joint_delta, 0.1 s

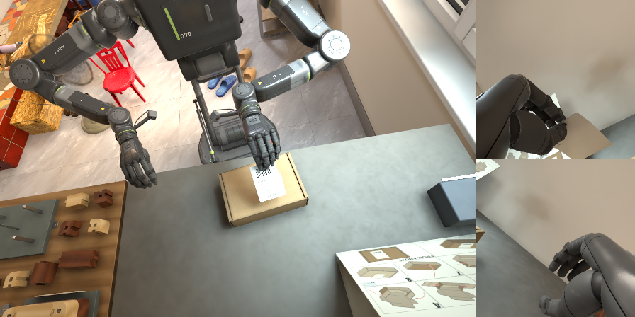R joints 54 79 -86 128 -37 -42 110, 466 -272 142, 65 14 -74, 73 16 67, 35, tips 15 22 124, 21 72 125, 4 72 125, -13 72 121, -28 74 109. L joints 60 30 -83 112 -32 -80 89, 563 59 202, 82 1 -57, -57 0 -82, 0, tips 15 -39 124, 21 -50 125, 4 -51 126, -12 -46 121, -28 -49 109. Torso joints 273. Base. Camera 860 25 802, -49 -3 -87, 24 95 -17

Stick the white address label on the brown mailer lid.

R502497500501505497494501t500500500i500500500m500500500r500500500l500500500 L499504501501500503502500t500489496i499508497m500504498r500500500l500500500 B488468503
